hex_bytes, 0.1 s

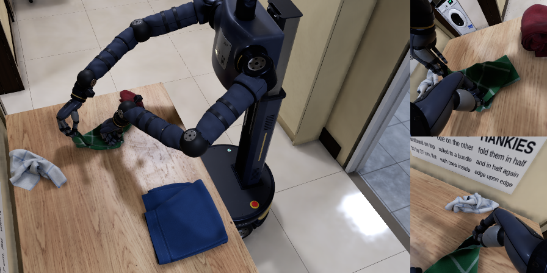R -444 1178 1049, 15 91 -38, -87 -5 -49, 0, tips 13 42 125, 21 50 126, 5 52 127, -13 47 122, -28 49 109. L -282 1226 1075, 11 99 -5, 92 -12 -38, 0, tips 15 -39 125, 21 -51 126, 5 -50 126, -13 -47 122, -27 -49 110. Base. Camera 2046, 5 74 67, 100 -6 0

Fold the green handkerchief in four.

800800800800800800FFF8008008008008008008008008008008008008008008007FB8247C8800800800FFF800800800800800800800800800800800800800800800800800800
